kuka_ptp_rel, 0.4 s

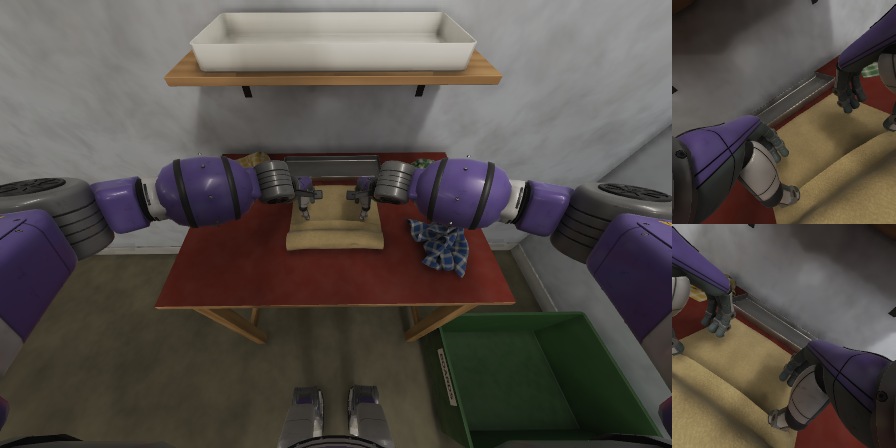R joints 75 36 -89 96 33 -57 74, 514 -72 69, -1 9 -100, 100 8 0, 44, tips 15 17 125, 21 76 125, 4 76 125, -13 76 121. L joints 77 36 -92 97 34 -57 75, 513 79 70, -2 -9 -100, -100 8 1, 45, tips 15 -17 124, 21 -77 125, 4 -76 125, -12 -77 122. Torso joints 521. Base. Head 0 54. Camera 98 0 567, 58 0 -81, 0 -100 0

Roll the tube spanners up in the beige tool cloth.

R: PTP_REL {A1 1.86, A2 -5.83, A3 0.72, A4 -14.15, A5 2.72, A6 0.95, A7 -5.57}
R: GRIP(44.5)
L: PTP_REL {A1 1.62, A2 -5.68, A3 0.71, A4 -13.91, A5 3.30, A6 1.01, A7 -5.76}
L: GRIP(44.8)
